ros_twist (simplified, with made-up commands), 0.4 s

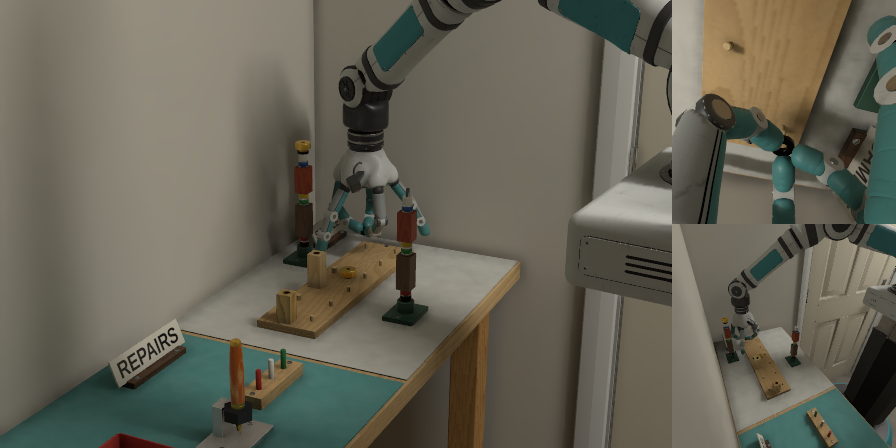R 692 -240 39, 0 -1 -100, 84 -54 0, 13, tips 0 -15 132, 92 -30 143, 8 11 132, -9 12 133, -95 -31 143. Camera -236 1257 683, 52 -79 -34, -84 -55 0

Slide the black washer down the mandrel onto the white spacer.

twist: {linear: {x: -0.020, y: 0.019, z: 0.217}, angular: {x: 0.00, y: 0.00, z: 0.00}}
gripper: {position: 0.000}
thumb: {thumb_x: 0.000, thumb_y: 0.000, thumb_z: 0.000}
index: {index_x: -0.007, index_y: 0.001, index_z: 0.003}
middle: {middle_x: 0.000, middle_y: 0.000, middle_z: 0.000}
ring: {ring_x: 0.000, ring_y: 0.000, ring_z: 0.000}
little: {little_x: 0.007, little_y: 0.002, little_z: 0.003}
